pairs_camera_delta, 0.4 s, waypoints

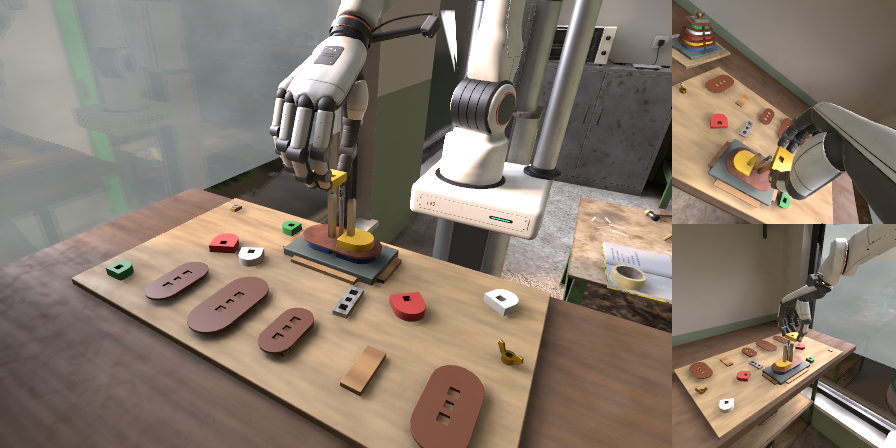R -4 -82 620, -1 89 46, -52 39 -76, 45, tips 21 35 176, 30 101 178, 6 101 178, -18 96 173, -39 99 155. Base. Camera 380, 1 -88 -47

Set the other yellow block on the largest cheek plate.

position x=+0 y=+34 z=+19 rotation rx=+0.0 ry=-0.1 rz=-0.1 grip=-15 thumb thumb_x=+1 thumb_y=+15 thumb_z=-3 index index_x=-1 index_y=-9 index_z=-2 middle middle_x=-1 middle_y=-7 middle_z=-2 ring ring_x=+0 ring_y=+1 ring_z=+0 little little_x=+0 little_y=+0 little_z=+0 | base forward=+0 left=+0 turn_left=+0.0
